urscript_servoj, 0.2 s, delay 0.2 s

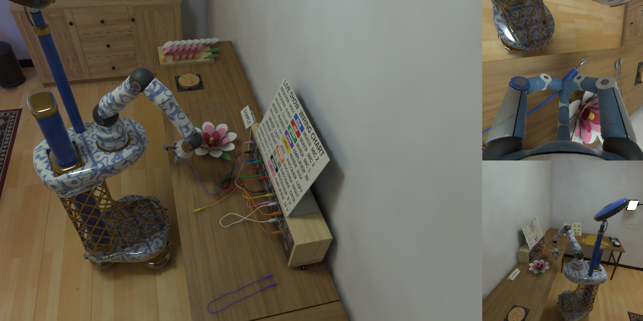R joints 51 36 0 110 17 66 -103, 307 -198 127, -11 56 -82, 78 57 28, 1, tips 0 -8 133, 6 4 129, -7 7 133. Torso joints 591. Base. Camera -114 -1359 1430, 38 56 -74, 86 -52 5
servoj([0.8891, 0.6266, 0.0015, 1.9278, 0.2929, 1.1560, -1.7957])
rq_move(253)
set_thumb([0.000, -0.008, 0.133])
set_index([0.006, 0.004, 0.129])
set_middle([-0.007, 0.007, 0.133])
set_torso([0.591])
set_base([0.000, 0.000, 0.0000])

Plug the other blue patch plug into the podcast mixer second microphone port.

servoj([0.9420, 0.5807, -0.0336, 1.8555, 0.4292, 1.2344, -1.6328])
rq_move(255)
set_thumb([0.000, -0.001, 0.127])
set_index([0.002, 0.001, 0.126])
set_middle([0.003, -0.001, 0.125])
